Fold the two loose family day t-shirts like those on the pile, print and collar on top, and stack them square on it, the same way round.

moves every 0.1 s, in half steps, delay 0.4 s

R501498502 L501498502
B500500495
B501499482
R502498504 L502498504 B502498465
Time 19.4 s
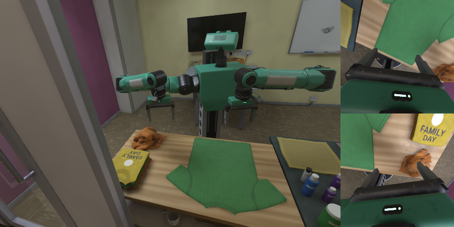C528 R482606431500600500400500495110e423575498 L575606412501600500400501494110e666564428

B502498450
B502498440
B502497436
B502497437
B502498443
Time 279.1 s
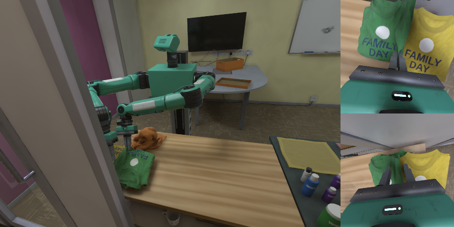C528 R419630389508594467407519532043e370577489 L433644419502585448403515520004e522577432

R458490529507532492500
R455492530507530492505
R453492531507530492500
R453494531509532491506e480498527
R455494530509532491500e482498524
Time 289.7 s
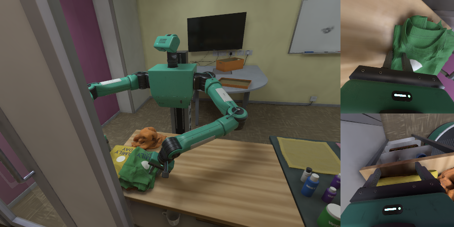C528 R397654414508600498528500596100e359585502 L467661391452587514414450511020e576607426

L495500504500500500493
L495498504
hold
hold
L501500502500500500490
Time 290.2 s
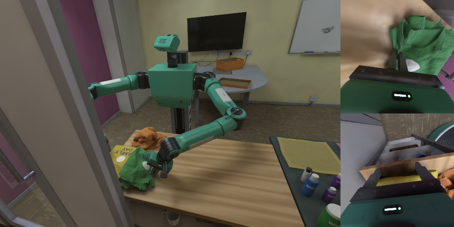C528 R397654414508600498528500596100e359585502 L465661391452587515414450511006e575607426

hold
hold
hold
hold
hold
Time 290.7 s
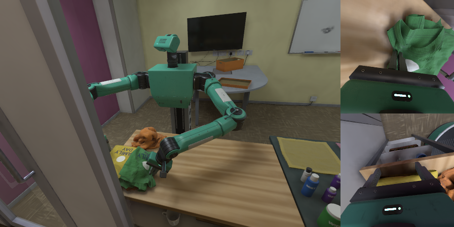C528 R397654414508600498528500596100e359585501 L465661392452587515414450510004e575607426

L508490498
L516484497
L520480495497502499500
L522482496
L524486495
L526490494
L528492493499502498500
L528496493496504495500
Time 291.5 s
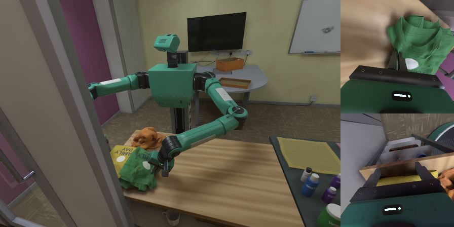C528 R397654414508600498528500596100e359585502 L469658390453587514414451512004e578606426

L528498493495504494500
L530498493497504493500
L532498494497504493500e509488500
Re504496494 L534500493495504494500e514488502
L534500493495504494500
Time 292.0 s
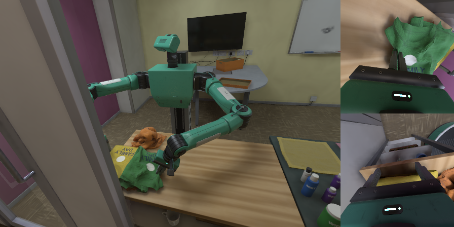C528 R397654414508600498528500596100e359585502 L477657388456589513412455515004e582604427

L536498492497504493500
L538500491497504493500
L536500492497504495500
L523500498
L509498500499500498500
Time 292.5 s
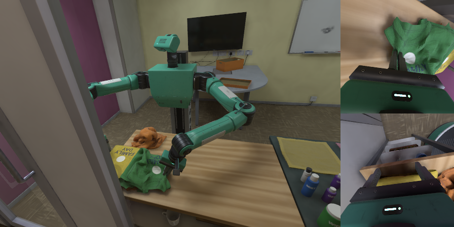C528 R397654414508600498528500596100e359584501 L485657386462592511410460520004e587601428

hold
hold
hold
hold
hold
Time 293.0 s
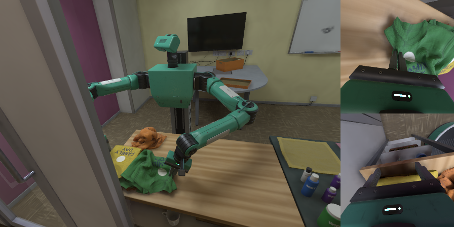C528 R397654414508600498528500596100e359584501 L490657384465593511410463522004e589601428

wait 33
L522490499497502499500
L540482496496504497500
L548478495
L547480496498504496500
L546482494497504495500
L546484494498504496500
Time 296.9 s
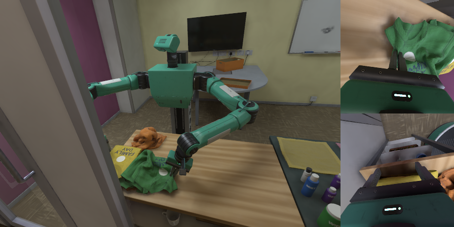C528 R397654414508600498528500596100e359584501 L494656384466593510410464523004e592599429

L547488496498504496500
L547492497498504496500
L547496497498502496500
L547498496498500496500
L547500496497500495500e523492511
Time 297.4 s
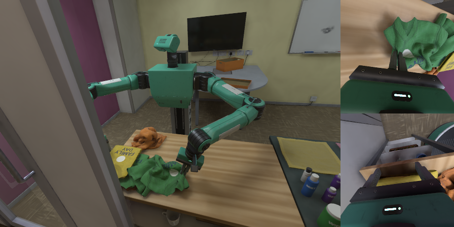C528 R397654414508600498528500596100e359584501 L507652382469595509409467527004e600597432

L546500498e519488508
L546500498498500496500e524496513
L547500500498500496500
L547502500500500496500
L548502499500500496500
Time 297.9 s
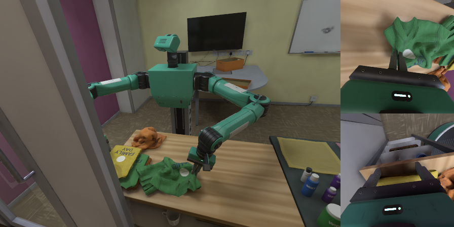C528 R397654414508600498528500596100e359584501 L520652381472596508408471528004e608595436

L548504499497500495500
L547506500497500495500
L547508500
L547510502498500496500
L547512502498500496500
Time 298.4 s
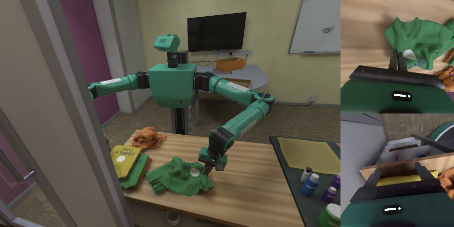C528 R397654414508600498528500596100e359584501 L533653380476597507407475528004e615595440

L543514502500500496500
L528508502
L510500502499500498500
hold
hold
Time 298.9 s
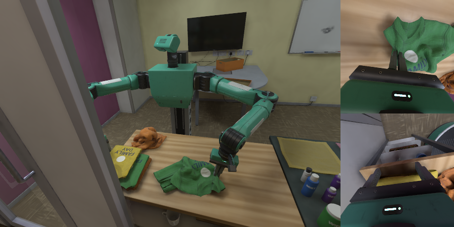C528 R397654414508600498528500596100e359584501 L545656380479598506407478528004e621596444

hold
L499498503
L497498504
hold
hold
L499498503
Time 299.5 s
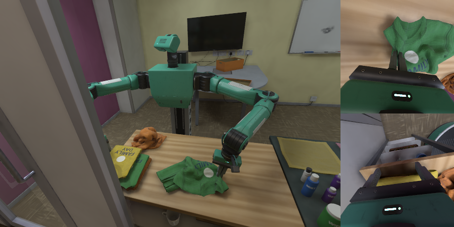C528 R397654414508600498528500596100e359584501 L546657380480598506406479528004e622596445

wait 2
R505498497
R512498492
R515498491
R516498492
R514498493
R514498491
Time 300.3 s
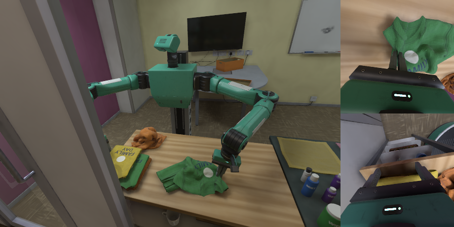C528 R398654414508600498528500596100e360584500 L546657380480598506406479528004e622596445

R514498491
R514498491
R514496491
R514496491499498498500
R514498493
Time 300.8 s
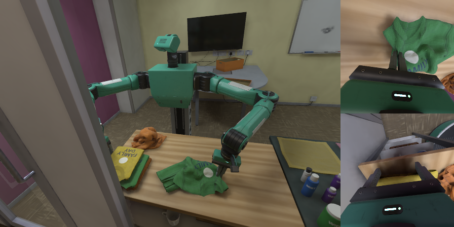C528 R402654411508600498528500596100e362584497 L546657380480598506406479528004e622596445

R516498492
R515498491
R514498491
hold
hold
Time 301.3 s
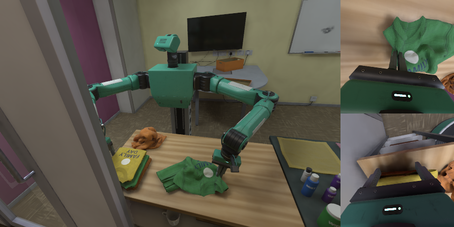C528 R406654408509600498527500596100e365585494 L546657380480598506406479528004e622596445

hold
hold
hold
R499498503
hold
hold
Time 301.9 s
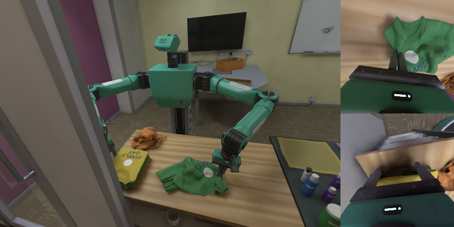C528 R408654407509600498527500596100e366585492 L546657380480598506406479528004e622596445

R489498505 L499502503500500500510
R484496508 L498508501500500500524
R484494508
R487488506500500500490 L501498502500500500527
R492470506 L504478503
R497452508498500501489 L505456502500500500518
R500442509 L505440502e498472496
R500440509500498500496 L504438503e499476498
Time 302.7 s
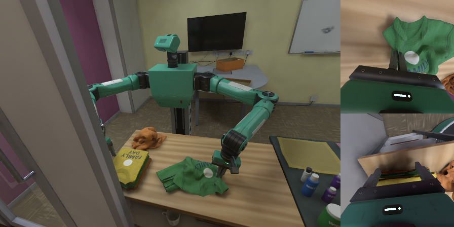C528 R405653408509600498527500596091e365584494 L546658380479598506406479528016e622596445

R506454504500486500500 L501448502499500498500e496482495
R513470498498472501494e512484488 L499466503498500496500
R524478495499466503500e516486483 L495474504498500496500
R536476492499466503495 L494476507
R546480489497468504500 L493478508498500496500
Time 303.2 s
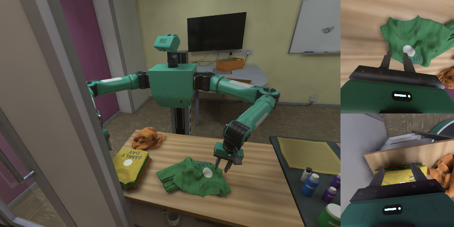C528 R406639409508600497520501598069e364579496 L547644380480598506406479528034e623591445

R553482486496468502495 L491480509
R558484486498466501500 L489482510498500496500
R561486484498466501495 L489484510
R565488483496466502500 L489484510501500497500
R565492483497468504496 L490484511500500496503
